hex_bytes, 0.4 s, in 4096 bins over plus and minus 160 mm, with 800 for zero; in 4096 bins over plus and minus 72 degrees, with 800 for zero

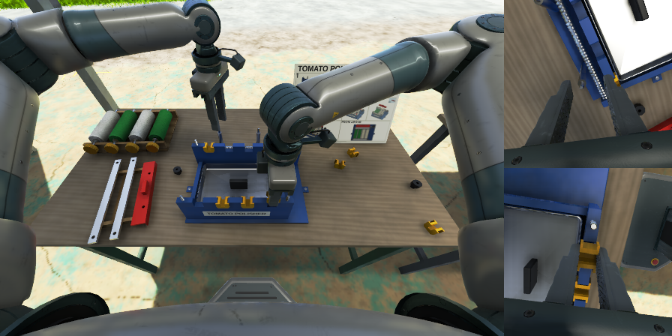R 56 434 241, 0 100 0, 0 0 -100, 22. L -105 380 480, 1 100 0, -29 0 -96, 42. Base. Head 0 52. Camera 566, 0 79 61, 100 0 0

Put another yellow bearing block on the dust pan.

7FA80A8D4800800800FFF800800800800800800AB3800800800800800
